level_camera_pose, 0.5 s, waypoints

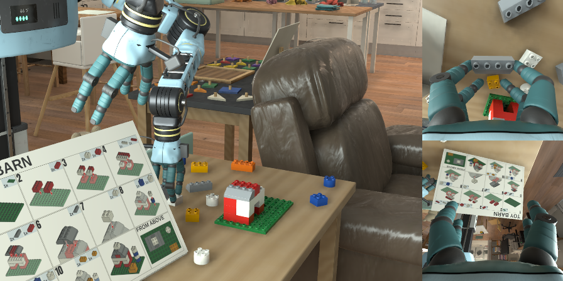R -156 245 979, -35 92 17, -43 1 -90, 112, tips 19 -66 131, 19 66 131, -19 66 131, -19 -66 131. L -95 562 1364, 0 100 -1, 21 0 98, 59, tips 19 38 131, 19 -37 131, -19 -24 130, -19 22 129. Base. Camera 626, 0 30 95, 100 -1 0
R461561495465592517457501410112t500500500i500500500m500500500r500500500 L476641591500600499521500598059t500500500i500500500m500500500r500500500 B500500500

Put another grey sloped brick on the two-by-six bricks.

R461561495465592517457500410112 L504628598500600500443500582043t500484498i500524495m500510497r500490497
